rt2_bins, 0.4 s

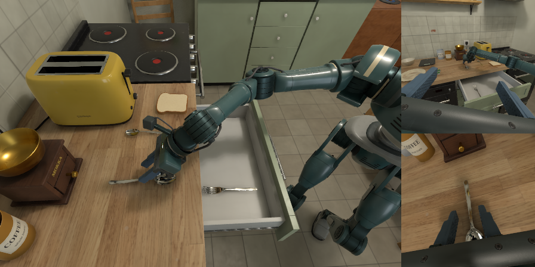R 682 -517 203, 56 -42 -71, -69 -71 -13, 39. L 362 76 447, 44 -89 -9, -88 -41 -25, 110. Camera 791 -237 697, -48 -41 -78, -67 74 2

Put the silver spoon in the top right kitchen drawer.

0 131 125 126 128 128 128 165 128 128 128 128 128 128 0
